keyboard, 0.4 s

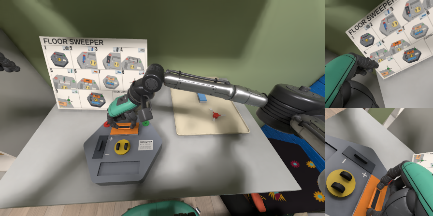R -126 372 239, -3 100 -1, -100 -3 -5, 24, tips 15 21 124, 15 75 125, 7 45 63, -10 42 56, -22 41 51. L -353 163 209, 0 100 0, 13 0 -99, 96, tips 15 12 123, 21 -106 124, 4 -106 125, -13 -107 122, -28 -104 102. Base. Head -7 37. Camera 448, 2 75 66, 100 -2 0

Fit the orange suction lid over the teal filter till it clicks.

R> f2 s1 x15
